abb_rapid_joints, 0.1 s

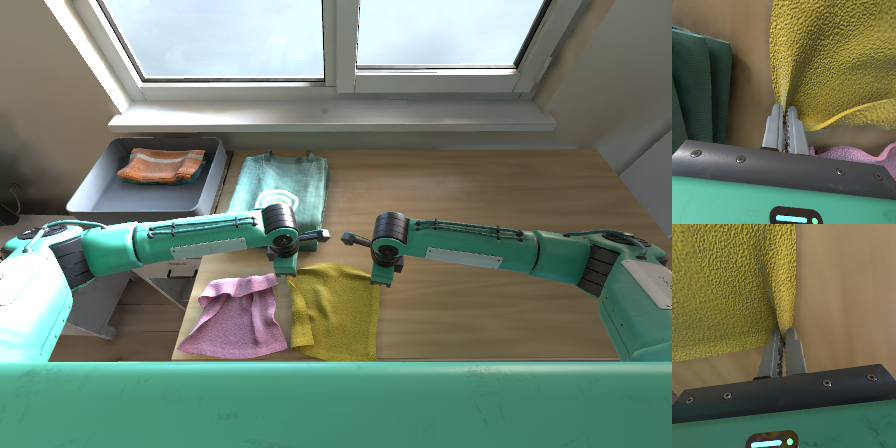R joints 53 35 -87 110 55 -83 -3, 445 -112 765, 0 0 -100, 98 -19 0, 5. L joints 55 35 -88 107 57 -81 -16, 469 117 765, 1 0 -100, -100 -1 -1, 4. Torso joints 675. Base. Head 0 54. Camera 127 0 1456, 58 0 -81, 0 -100 0
T_ROB_R: MoveAbsJ [52.6,35.1,-87.0,110.0,54.7,-83.2,-2.8], vmax, fine, tool0;
T_ROB_R: g_MoveTo 5.3;
T_ROB_L: MoveAbsJ [55.0,34.9,-87.9,106.9,56.7,-81.1,-15.6], vmax, fine, tool0;
T_ROB_L: g_MoveTo 4.0;
Set_torso [674.9];
Set_base [0.0,0.0,0.0];
Set_head [0.0,54.3];

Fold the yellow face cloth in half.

T_ROB_R: MoveAbsJ [52.5,35.1,-87.1,109.9,54.7,-83.1,-3.0], vmax, fine, tool0;
T_ROB_R: g_MoveTo 6.3;
T_ROB_L: MoveAbsJ [54.9,34.9,-88.0,106.8,56.5,-80.9,-15.6], vmax, fine, tool0;
T_ROB_L: g_MoveTo 0.0;
